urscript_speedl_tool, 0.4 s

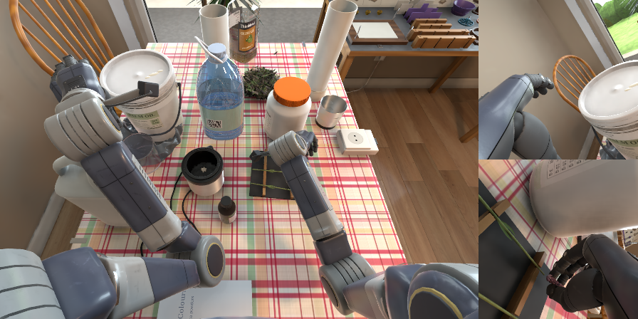R 207 628 412, 47 88 -5, 10 0 100, 4, tips 15 38 124, 21 57 125, 4 56 126, -12 50 121, -28 53 109. L -299 349 386, -25 83 49, 49 55 -68, 96, tips 15 23 117, 21 -117 118, 4 -117 119, -12 -118 115, -28 -114 95. Base. Head 0 57. Camera 657, 0 84 54, 100 0 0

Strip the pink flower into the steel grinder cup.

speedl(in_tool([-0.052, 0.001, -0.032, 0.00, 0.23, -0.01]), a=5) # right
rq_move(255) # right
set_thumb([0.000, 0.000, 0.000]) # right
set_index([0.000, 0.000, 0.000]) # right
set_middle([0.000, 0.000, 0.000]) # right
set_ring([0.000, 0.000, 0.000]) # right
set_little([0.000, 0.000, 0.000]) # right
speedl(in_tool([0.000, 0.000, 0.000, 0.00, 0.00, 0.00]), a=5) # left
rq_move(0) # left
set_thumb([0.000, 0.000, 0.000]) # left
set_index([0.000, 0.000, 0.000]) # left
set_middle([0.000, 0.000, 0.000]) # left
set_ring([0.000, 0.000, 0.000]) # left
set_little([0.000, 0.000, 0.000]) # left
set_base([0.000, 0.000, 0.000])
set_head([0.00, 0.00])
